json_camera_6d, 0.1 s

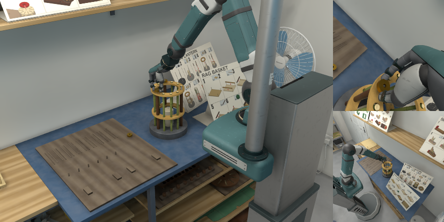R -44 -102 1565, 2 87 48, -67 -35 65, 9, tips 8 29 124, 21 62 126, 7 45 69. Base. Camera 1764, -2 -88 -48
{"arm": {"position": [-0.044, -0.102, 1.565], "rotation": [-0.743, 0.334, -0.580, -0.669, -0.351, 0.655], "gripper": 0.009, "thumb": [0.008, 0.029, 0.124], "index": [0.021, 0.062, 0.126], "middle": [0.007, 0.045, 0.069]}, "base": [0.000, 0.000, 0.000]}

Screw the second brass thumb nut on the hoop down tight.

{"arm": {"position": [-0.043, -0.102, 1.564], "rotation": [-0.743, 0.334, -0.580, -0.669, -0.351, 0.655], "gripper": 0.000, "thumb": [0.017, 0.041, 0.121], "index": [0.018, 0.051, 0.122], "middle": [0.007, 0.045, 0.068]}, "base": [0.000, 0.000, 0.000]}
